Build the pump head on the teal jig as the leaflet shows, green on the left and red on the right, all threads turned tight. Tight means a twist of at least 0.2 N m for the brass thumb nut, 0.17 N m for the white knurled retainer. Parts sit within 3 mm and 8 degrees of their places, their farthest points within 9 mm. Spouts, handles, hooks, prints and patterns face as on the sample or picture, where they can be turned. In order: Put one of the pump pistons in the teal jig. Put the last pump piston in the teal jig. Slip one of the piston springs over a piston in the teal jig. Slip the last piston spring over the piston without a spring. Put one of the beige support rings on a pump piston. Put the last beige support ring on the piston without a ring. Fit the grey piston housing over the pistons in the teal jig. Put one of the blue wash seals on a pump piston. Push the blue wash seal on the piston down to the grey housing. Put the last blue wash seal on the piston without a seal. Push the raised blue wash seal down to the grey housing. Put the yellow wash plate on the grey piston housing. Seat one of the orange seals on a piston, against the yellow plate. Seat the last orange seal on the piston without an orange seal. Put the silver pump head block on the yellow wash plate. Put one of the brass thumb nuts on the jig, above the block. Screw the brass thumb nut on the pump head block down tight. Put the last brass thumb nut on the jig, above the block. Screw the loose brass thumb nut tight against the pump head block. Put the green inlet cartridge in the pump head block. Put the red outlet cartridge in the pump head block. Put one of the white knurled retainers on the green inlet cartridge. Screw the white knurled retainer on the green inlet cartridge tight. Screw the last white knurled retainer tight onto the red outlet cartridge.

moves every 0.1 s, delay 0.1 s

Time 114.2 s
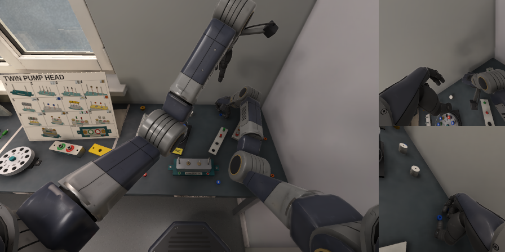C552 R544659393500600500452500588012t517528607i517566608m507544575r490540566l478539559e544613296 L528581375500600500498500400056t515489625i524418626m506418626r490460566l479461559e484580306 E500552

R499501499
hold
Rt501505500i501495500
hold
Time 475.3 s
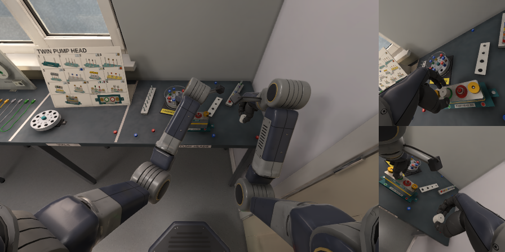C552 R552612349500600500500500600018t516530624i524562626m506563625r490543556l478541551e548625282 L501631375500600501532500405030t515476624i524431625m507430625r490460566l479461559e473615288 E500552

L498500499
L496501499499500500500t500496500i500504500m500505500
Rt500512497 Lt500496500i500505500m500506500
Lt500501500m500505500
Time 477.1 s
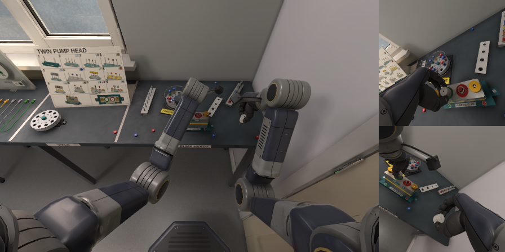C552 R552612349500600500500500600018t515530624i524561626m506563625r490543556l478541551e548625282 L500632375500600500527500404016t516470624i524437625m505441625r490459558l478459553e471616288 E500552

L500499499501511500500t501471488i497516494m500512494r500499499
L500499500500512500500t501468486i497518493m500513494
L500499500500512500500i497519493r500498499
L501499500500512499500t499468486
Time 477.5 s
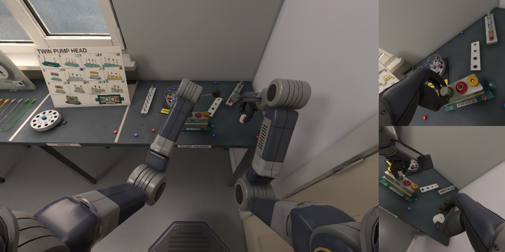C552 R552612349500600500500500600018t515530624i524561626m506563625r490543556l478541551e548625282 L500632375500600500511500401015t518470624i524437625m505442624r490458556l478458551e469618287 E500552

L502499500500512499500
L502499499500512500500
L503499499500512500500
L504499499500513499500
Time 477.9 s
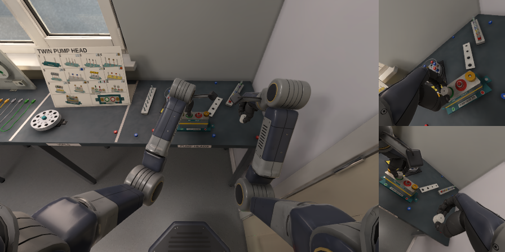C552 R552612349500600500500500600018t515530624i524561626m506563625r490543556l478541551e548625282 L500632375500600500496500400015t519470624i524437625m505443624r490457556l478458551e468618287 E500552

L505499499500513499500t496467485m500510494
L506499498500513500500
L507499498500513500500
L508499497500513499500t494468486i497520492m500509495
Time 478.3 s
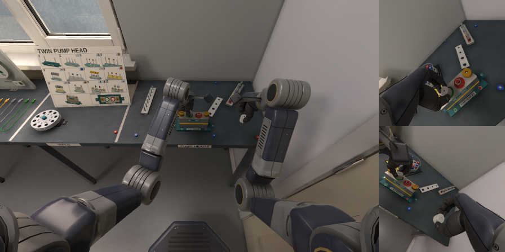C552 R552612349501600500500500600018t515530624i524561626m506563625r490543556l478541551e549625282 L500632375499600500477500403014t520469624i524436626m505444624r490457556l478458551e466618288 E500552

L508499497500512499500
L508499496500509499500
Lt493468485
hold
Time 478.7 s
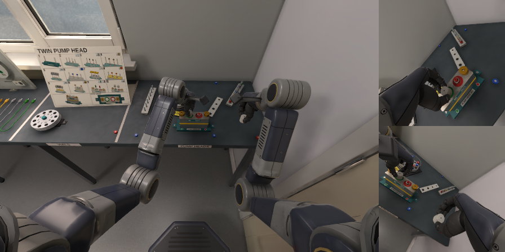C552 R553612349501600500500500600018t515530624i524561626m506563625r490543556l478541551e549625281 L500632375500600500466500406014t520469624i524436626m505444624r490457556l478458551e465618288 E500552

Lt492468486m501508496
Lt496474490i498516494m500507497
L506499497t497490497i499506498m500503499
L504499498t501501500i500499500m499500500
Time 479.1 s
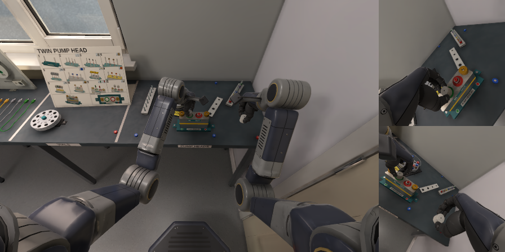C552 R553612348501600500500500600018t515530624i524561626m506563625r490543556l478541551e549625281 L500632375500600500465500406014t519469624i524436626m505444624r490457556l478458551e465619288 E500552

Lt501502500i500498500m500498500
Lt501503500i500497500m500497500
Lt500503500i500496500m500495500
Lt498505500i500496500m501488500r500501502l500501501
